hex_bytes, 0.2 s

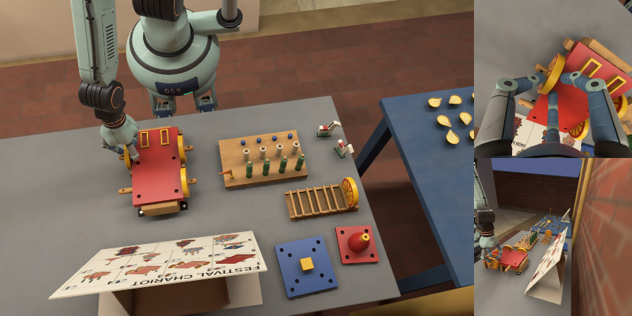R -317 873 480, -4 100 -2, 99 4 15, 30, tips 0 -24 146, 19 11 146, -20 12 147. Base. Camera 968, -1 89 46, 100 1 0

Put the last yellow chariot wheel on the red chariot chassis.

7F18006FC800800800C43800800800800800800800800800800800800
